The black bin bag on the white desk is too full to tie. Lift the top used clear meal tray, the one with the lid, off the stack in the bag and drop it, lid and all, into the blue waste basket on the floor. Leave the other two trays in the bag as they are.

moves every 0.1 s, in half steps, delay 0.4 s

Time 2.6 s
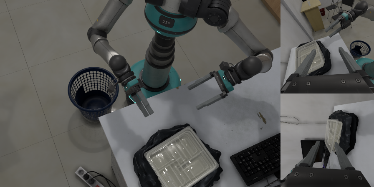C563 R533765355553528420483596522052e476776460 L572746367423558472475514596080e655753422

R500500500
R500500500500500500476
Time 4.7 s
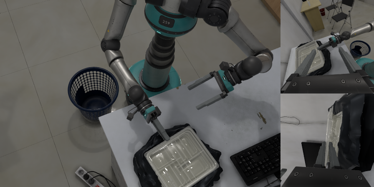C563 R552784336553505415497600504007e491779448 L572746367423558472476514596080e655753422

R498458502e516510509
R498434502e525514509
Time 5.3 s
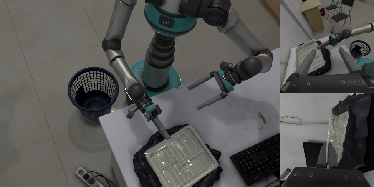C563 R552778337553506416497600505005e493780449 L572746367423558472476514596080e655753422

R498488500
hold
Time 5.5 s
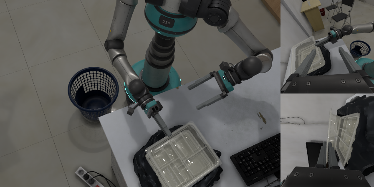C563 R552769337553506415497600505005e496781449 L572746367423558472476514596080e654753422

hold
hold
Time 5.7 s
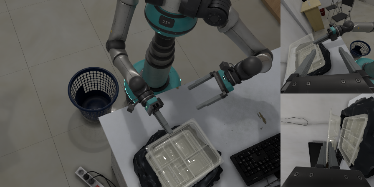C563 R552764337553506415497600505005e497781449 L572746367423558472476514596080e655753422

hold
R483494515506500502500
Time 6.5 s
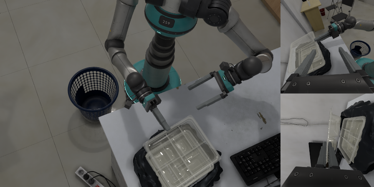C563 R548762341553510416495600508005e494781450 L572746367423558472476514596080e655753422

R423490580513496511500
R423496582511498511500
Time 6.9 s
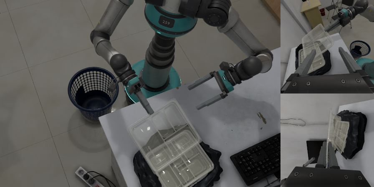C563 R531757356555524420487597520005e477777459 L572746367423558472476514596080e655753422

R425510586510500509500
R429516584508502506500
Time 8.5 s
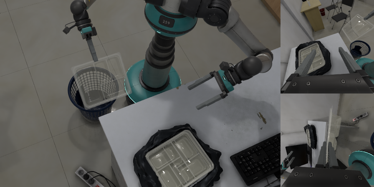C563 R474782428532556424477583552005e485766532 L572746367423558472476514596080e654753422

R475598559516528501500
R481600557518528501500
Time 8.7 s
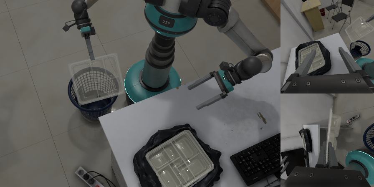C563 R469791435524560424482580557005e493766536 L572746367423558472476514596080e655753422

R485602553520530499500
R491604552520530499500
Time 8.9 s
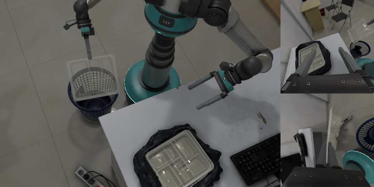C563 R466801442516564425488577563005e500766539 L572746367423558472476514596080e655753422

R497604548520528499500
R503606546522528499500
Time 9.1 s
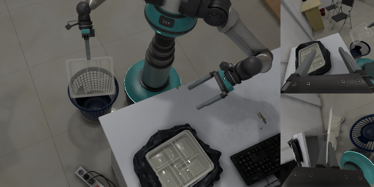C563 R463812449508569428494573568005e506766540 L572746367423558472476514596080e655753422

R509604545524528497500
R514600541524524495500
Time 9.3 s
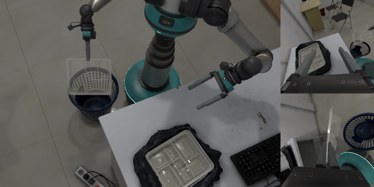C563 R461824455501574432503568574005e511767539 L572746367423558472476514596080e655753422

R516592537522522495500
R516574529518518497500
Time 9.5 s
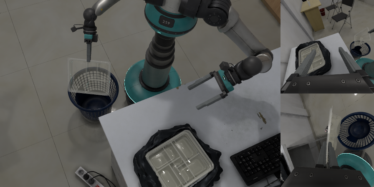C563 R461835460494578438511562578005e516769537 L572746367423558472476514596080e655753422

R515554523514514497500
R509530513508506498500
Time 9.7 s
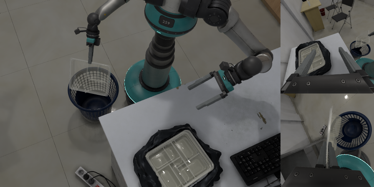C563 R462846465489584446520555581005e520772534 L572746367423558472476514596080e655753422

hold
hold
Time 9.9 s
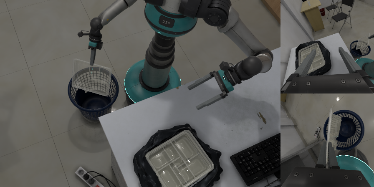C563 R464857469487588454528548584005e523775530 L572746367423558472476514596080e655753422

hold
hold
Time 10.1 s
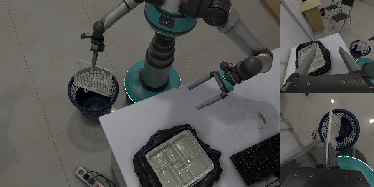C563 R466863471485590460533543584005e525777527 L572746367423558472476514596080e655753422

R498520500508502496500
R496542500516502495500
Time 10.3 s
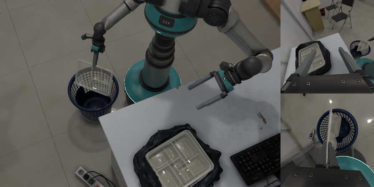C563 R466864472485591461533542585005e526777527 L572746367423558472476514596080e655753422

R496560496516500495500
R496570494512500495500
R494572492510500497500
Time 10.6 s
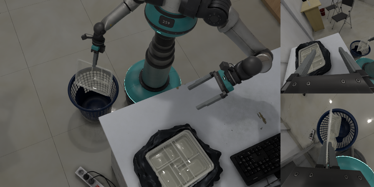C563 R466864472485591461533542585005e526777527 L572746367423558472476514596080e655753422

R495568490508500498500
R496556492506500498500
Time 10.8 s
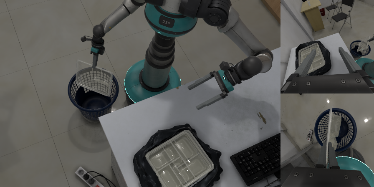C563 R466869472487593467535536587005e524780523 L572746367423558472476514596080e655753422

R498542496
R500522498502500500500
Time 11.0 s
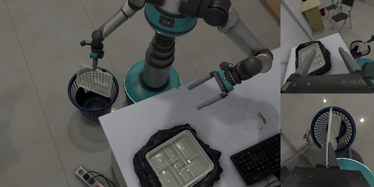C563 R465876471489595471535531588005e521783519 L572746367423558472476514596080e655753422

hold
hold
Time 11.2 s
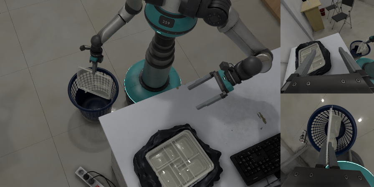C563 R465884470490596474536528589005e517786514 L572746367423558472476514596080e655753422

hold
R500500500500500500531
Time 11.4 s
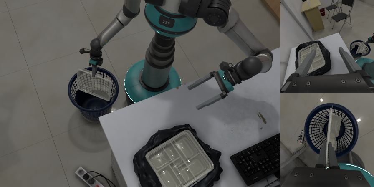C563 R464889470490596475536527590005e515787511 L572746367423558472476514596080e655753422

hold
hold
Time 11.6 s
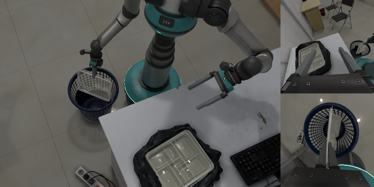C563 R465890469490596476536526590005e515787510 L572746367423558472476514596080e655753422

hold
hold
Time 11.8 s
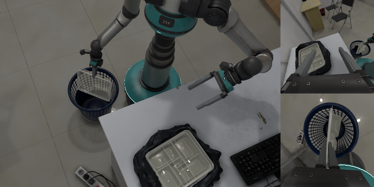C563 R465890469490596476536526590005e515787510 L572746367423558472476514596080e655753422

hold
R500496500498500500540
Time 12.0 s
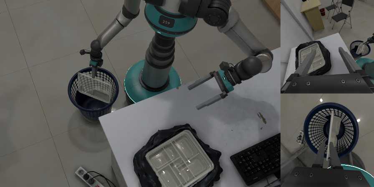C563 R465890469490596476536526590019e515787510 L572746367423558472476514596080e655753422

R498480498494500502540
R496460494488500505539
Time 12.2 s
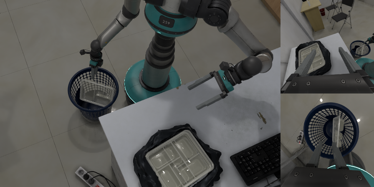C563 R465890469490596476536526590036e515787510 L572746367423558472476514596080e655753422

R499440490480500507500
R497426490473500510500
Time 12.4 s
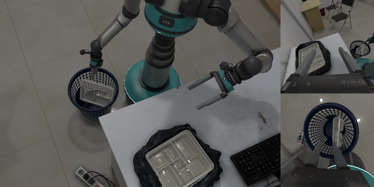C563 R465890469490596476536526590036e515787510 L572746367423558472476514596080e655753422

R495420490471500510500
R495420488471500510500
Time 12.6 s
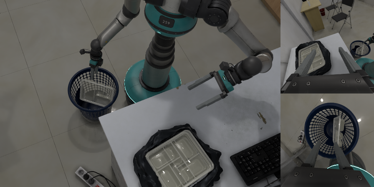C563 R464888469490596474536528589050e515787511 L572746367423558472476514596080e655753422

R495422488473500510500
R497432490475500509500
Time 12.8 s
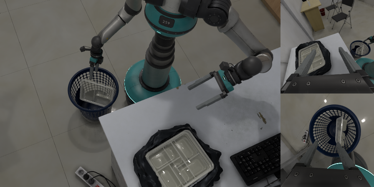C563 R464882468487594467535535587068e518785516 L572746367423558472476514596080e655753422

R496446492480500507500
R496460494486500505500
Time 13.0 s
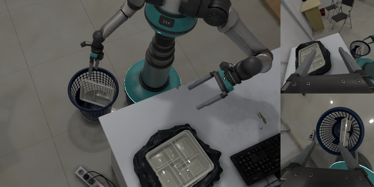C563 R464873467483589458533545583080e521781522 L572746367423558472476514596080e655753422

R498478496
hold
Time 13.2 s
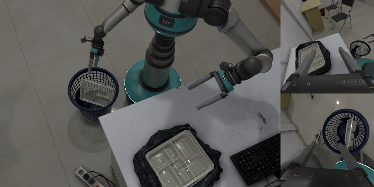C563 R463865466480584449531555578080e524778526 L572746367423558472476514596080e655753422

hold
hold
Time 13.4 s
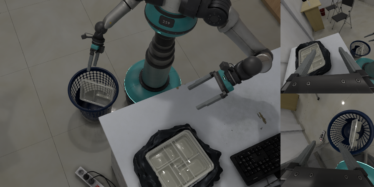C563 R463858465477579443529561573080e525775530 L572746367423558472476514596080e655753422

hold
hold
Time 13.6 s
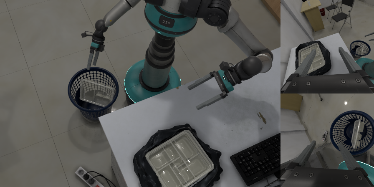C563 R462856464476577441528564572080e526774531 L572746367423558472476514596080e655753422

hold
hold
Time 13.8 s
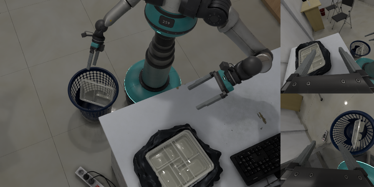C563 R463856464476577441528564572080e526774531 L572746367423558472476514596080e655753422

hold
hold
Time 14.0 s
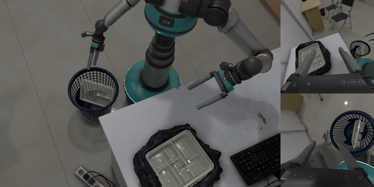C563 R462856464476577441528564572080e526774531 L572746367423558472476514596080e655753422

hold
hold
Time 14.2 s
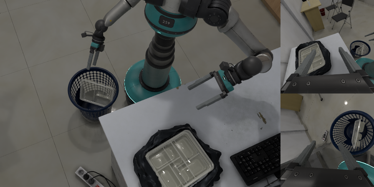C563 R462856464476577441528564572080e525774531 L572746367423558472476514596080e655753422

hold
hold
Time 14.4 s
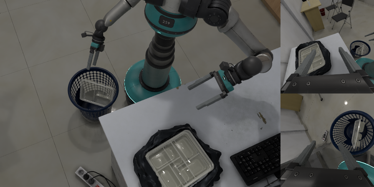C563 R462856464476577441528564572080e525774531 L572746367423558472476514596080e655753422

done
